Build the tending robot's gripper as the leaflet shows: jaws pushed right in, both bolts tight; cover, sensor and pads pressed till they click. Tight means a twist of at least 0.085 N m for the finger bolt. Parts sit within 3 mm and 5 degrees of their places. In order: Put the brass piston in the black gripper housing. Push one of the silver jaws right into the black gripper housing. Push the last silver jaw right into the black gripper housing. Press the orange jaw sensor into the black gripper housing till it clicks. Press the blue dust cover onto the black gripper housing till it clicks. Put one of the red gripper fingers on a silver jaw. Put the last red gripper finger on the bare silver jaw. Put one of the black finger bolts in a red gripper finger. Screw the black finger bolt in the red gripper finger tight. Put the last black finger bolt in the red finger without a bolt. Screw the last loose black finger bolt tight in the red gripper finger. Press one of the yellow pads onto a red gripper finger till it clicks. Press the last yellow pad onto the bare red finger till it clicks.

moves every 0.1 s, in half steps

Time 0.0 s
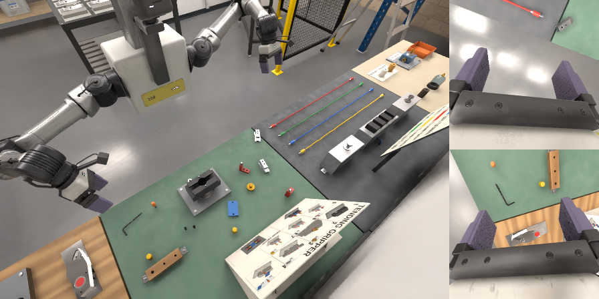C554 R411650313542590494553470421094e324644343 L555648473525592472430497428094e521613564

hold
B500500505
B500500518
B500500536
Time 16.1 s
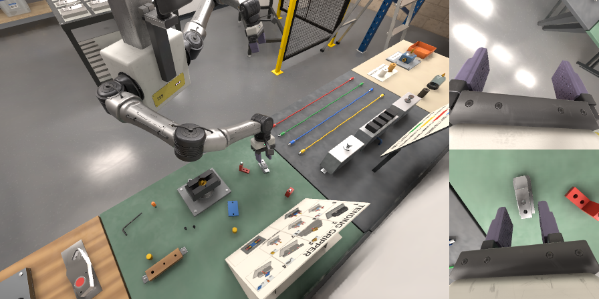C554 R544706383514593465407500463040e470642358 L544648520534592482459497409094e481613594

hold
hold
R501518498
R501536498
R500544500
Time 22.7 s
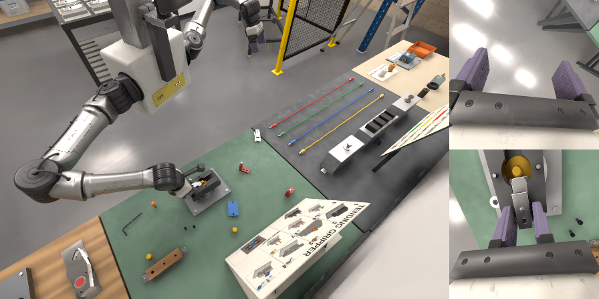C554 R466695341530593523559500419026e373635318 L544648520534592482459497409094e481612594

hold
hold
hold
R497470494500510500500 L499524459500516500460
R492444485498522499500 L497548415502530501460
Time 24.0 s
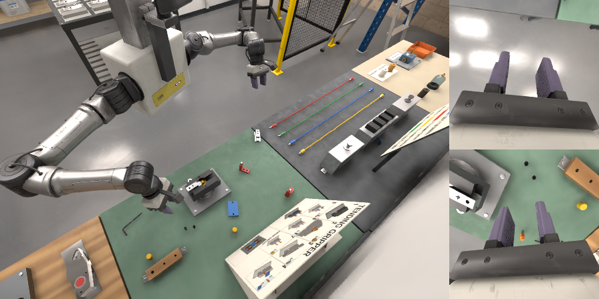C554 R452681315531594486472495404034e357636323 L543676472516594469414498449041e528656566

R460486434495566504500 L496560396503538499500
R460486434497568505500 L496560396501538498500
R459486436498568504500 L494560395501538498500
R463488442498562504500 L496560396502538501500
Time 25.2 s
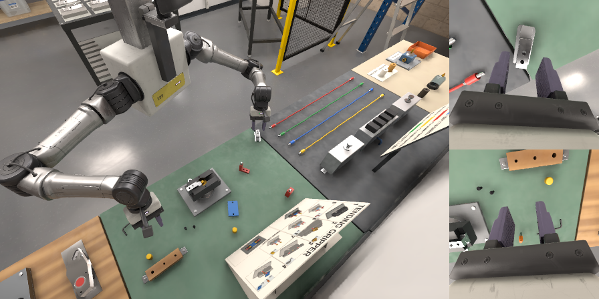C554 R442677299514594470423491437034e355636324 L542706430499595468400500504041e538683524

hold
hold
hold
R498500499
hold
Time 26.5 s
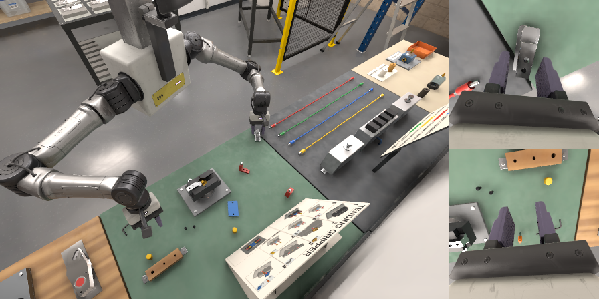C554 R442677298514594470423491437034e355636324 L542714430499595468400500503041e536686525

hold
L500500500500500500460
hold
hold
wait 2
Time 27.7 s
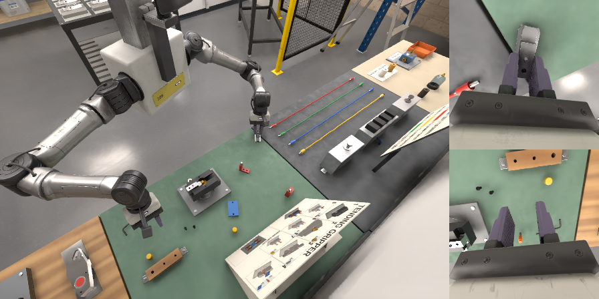C554 R442677298514594470423491437034e355636324 L542714430499595468400500504019e536686525

L474448464500518500500
R501498498 L459442436498528499500
L447454420498532499500
L440466412500534500500
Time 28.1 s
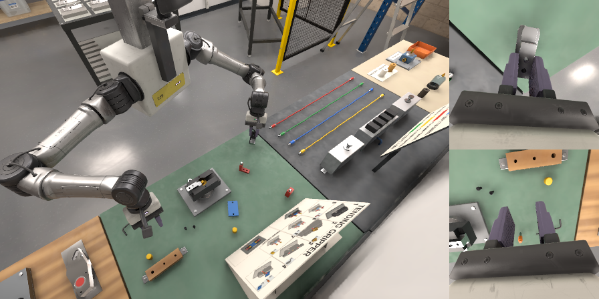C554 R442677298514594470423491437034e355636324 L533704417493595468403500523019e539684512

L438468411500534500500
L438470411499534502500
L440470412497534501500
L440470412498534499500
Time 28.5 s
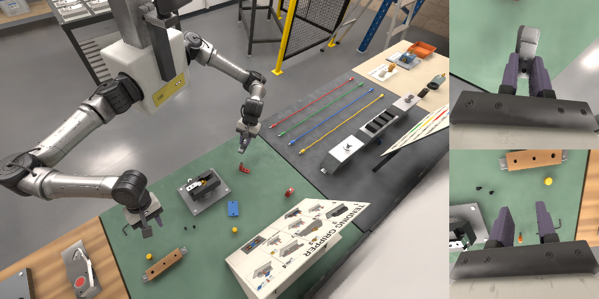C554 R442677298514594470423491437034e355636324 L521698398485595471411500546019e539681491

L440470412498534499500
L438470411500536500500
L439470414500536500500
L439470414500534500500
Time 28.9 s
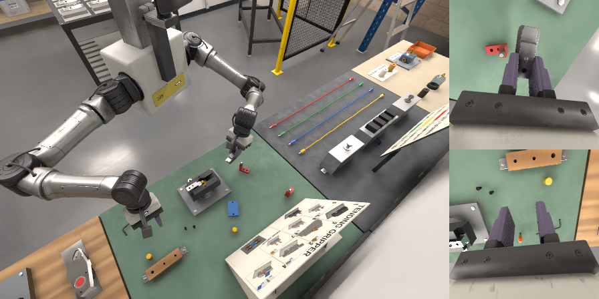C554 R442677298514594470423491437034e355636324 L509693380479595476426500567019e535675470

L441474415497532501500e455472404
L449492426497530501500e454482420
L458510442500524500500
L478512468500514500500
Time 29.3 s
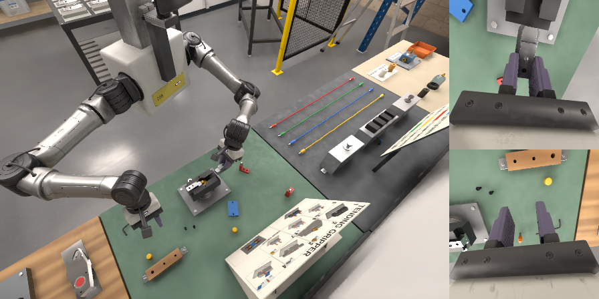C554 R442677298514594470423491437034e355636324 L499692366474595481440500580019e526671453

hold
hold
L502498501
L500500500
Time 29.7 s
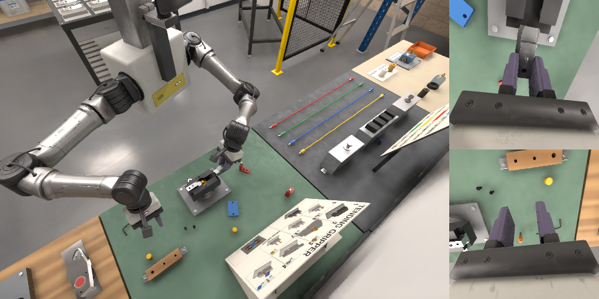C554 R442677298514594470423491437034e355636324 L499692365474595481441500580019e525671452

L498506499
L500514500
L500516500
L498512499
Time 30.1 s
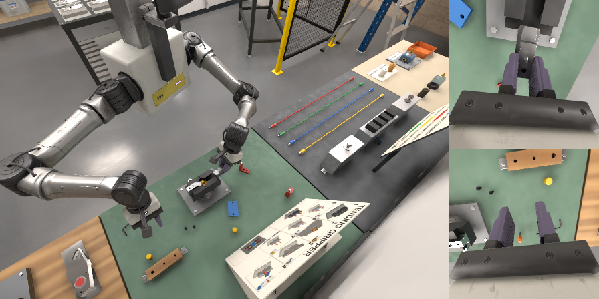C554 R442677298514594470423491437034e355636324 L499695365474595481441500580019e525672452

L494504495
L487502491
L475502483
L465502477
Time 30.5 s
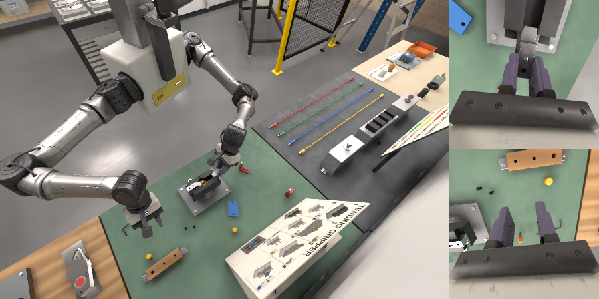C554 R442677298514594470423491437034e355636324 L496695363474594481441500580019e523672450

L460502472
L460502472
L468502479
L479502484
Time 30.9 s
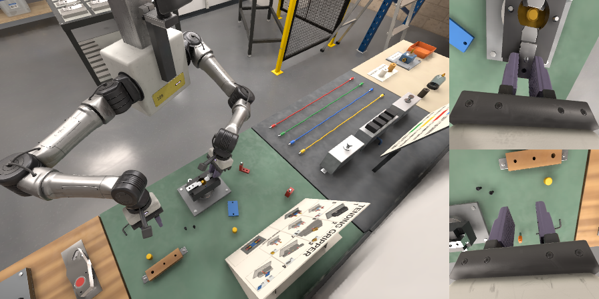C554 R442677298514594470423491437034e355636324 L489695358474595481441500580019e519671444

L490502493
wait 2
L500502500500500500514
L500502500500500500507
hold
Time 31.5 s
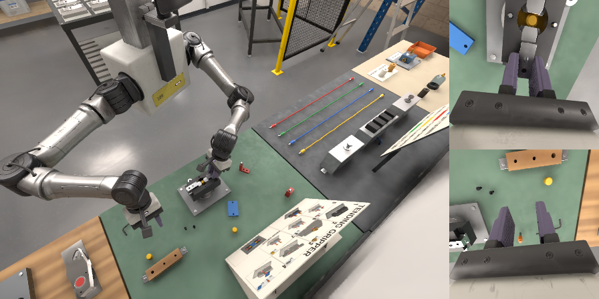C554 R442677298514594470423491437034e355636324 L488695357474595481441500581019e518670443

hold
hold
hold
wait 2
L500478500
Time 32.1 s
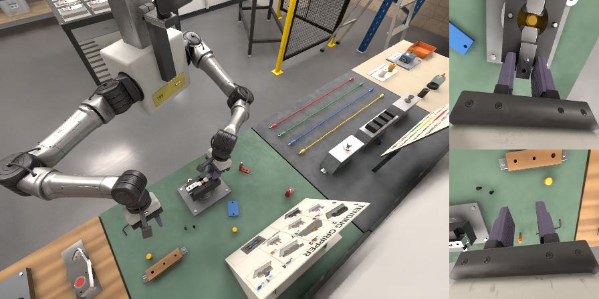C554 R442677298514594470423491437034e355636324 L488695357474595481441500581026e518670443

L500454500
L500434500
L500432500e501470489
L500442500
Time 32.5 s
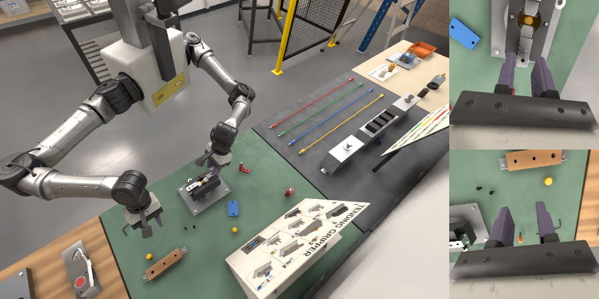C554 R442677298514594470423491437034e355636324 L488684357474595481441500580026e519665442

L500458500
L500476500
hold
hold
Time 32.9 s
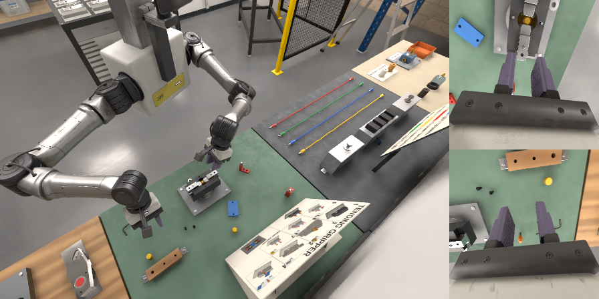C554 R442677298514594470423491437034e355636324 L488678357474595481441500580026e519662441

hold
B499497496
B496488483
B491476466
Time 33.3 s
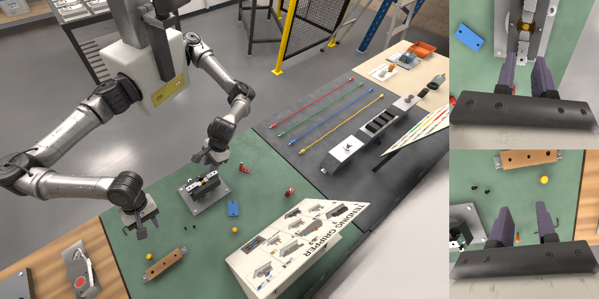C554 R436677297513594470421491439034e351636324 L484678354474595482443500582026e517662438

B487464449
B485455437
B486449430
B489448431
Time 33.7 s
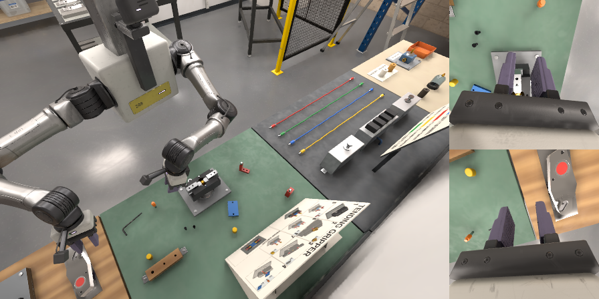C554 R395677285508594468413491452034e314636326 L451678334471595486456500590026e497662411

B492452437
B495460447
B498472462
B499486480
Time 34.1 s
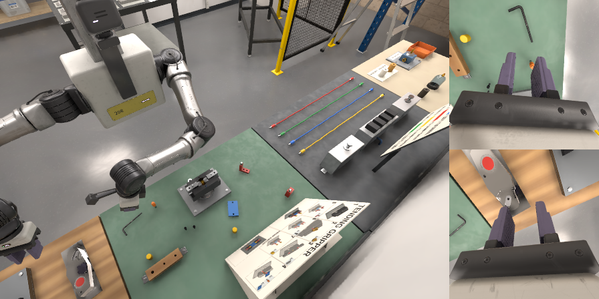C554 R355677277503594467406491466034e282636330 L418678317469595491471500596026e475662386

hold
hold
hold
hold
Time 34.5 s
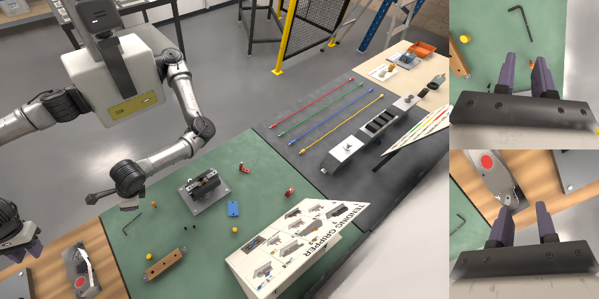C554 R354677277503594467406491467034e280636331 L417678317469595491472500596026e474662385

hold
hold
hold
hold
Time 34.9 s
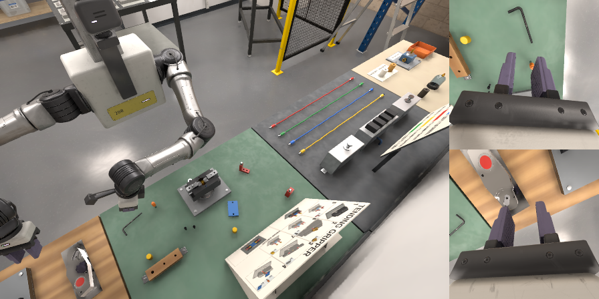C554 R354677277503594467406491467034e280636331 L417678317469595491472500596026e474662385

hold
R537510528501492498500 L545504508500482500506
R575520555501484498500 L592510514499462502500
R600526573502480496500 L623514519499452502500
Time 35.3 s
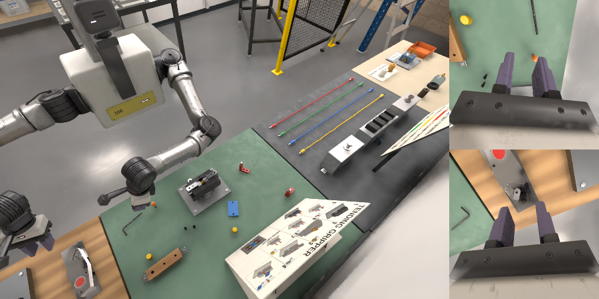C554 R363680284506594468408492461034e282636329 L428679319470594485456500590032e481664389

R600524573502480496500 L623514519499452502500
R593522569502480496500 L615512517499452502500e571524555
R591524568504480497500e562486456 L613512516499452502500e563524556
R594524570504480497500 L617514518499454502500
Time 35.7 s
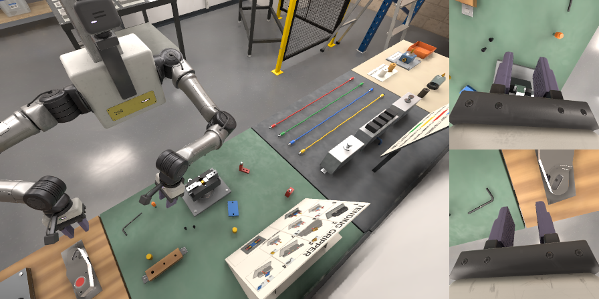C554 R379684297511595470414494450034e293634320 L449681322475594476432500573032e496669400

R596524571502480496500 L620512517499454502500
R594524570502482496500 L619512519500454500500
R593524569504482497500e595496457 L617512518500452500500
R593522569504480497500e599496462 L617514518497452501500
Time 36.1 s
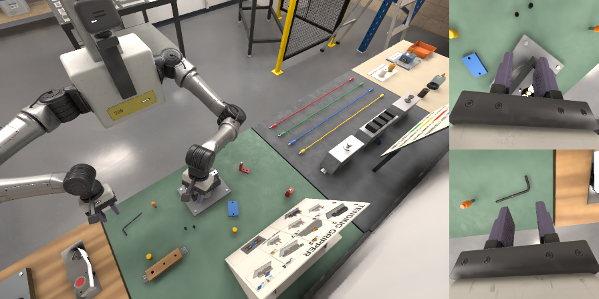C554 R401689314517595474422497437034e311633312 L476684327485594468410500543032e507670412

R594524570504480497500e608500466 L617514518497452501500
R594528572502480496500e610508472 L618514521498454499500
R589530567502482496500 L617510518498454499500
R573546554503484499500 L619512519498452499500
